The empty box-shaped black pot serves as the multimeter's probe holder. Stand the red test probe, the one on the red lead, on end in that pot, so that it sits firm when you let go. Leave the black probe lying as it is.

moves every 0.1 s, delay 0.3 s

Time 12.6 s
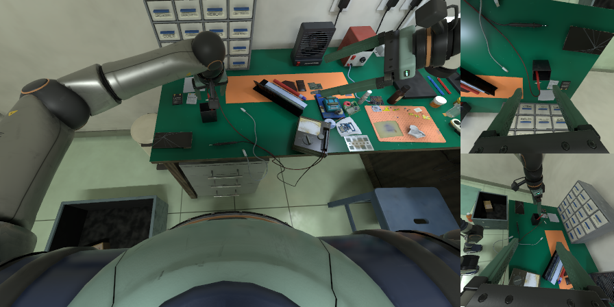C563 R555574338429562534520472594080e625568260 L485612362492590542403502477065e427561304

hold
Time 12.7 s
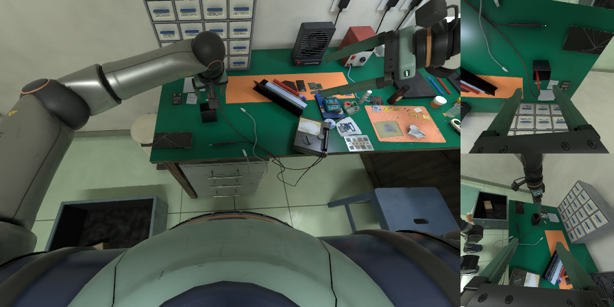C563 R555574338429562534520472594080e625568260 L485612362492590542403502477065e427561304

done
